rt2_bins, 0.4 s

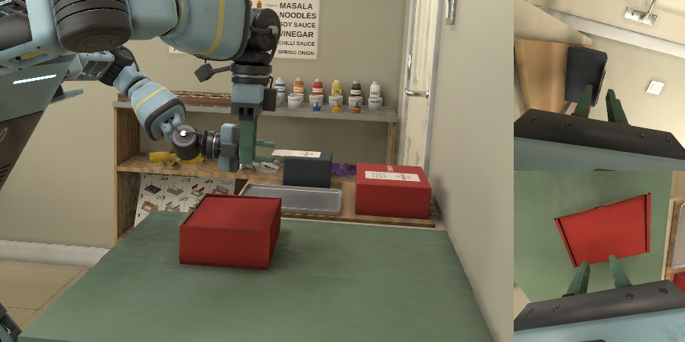R 565 -39 971, -1 0 -100, -2 100 0, 36. L 544 483 882, 100 0 -6, 6 0 100, 26. Base. Camera 735 -1217 1192, -13 97 -20, 99 14 4

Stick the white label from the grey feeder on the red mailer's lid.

0 128 128 128 128 128 128 171 133 128 128 128 128 129 255 128 128 128
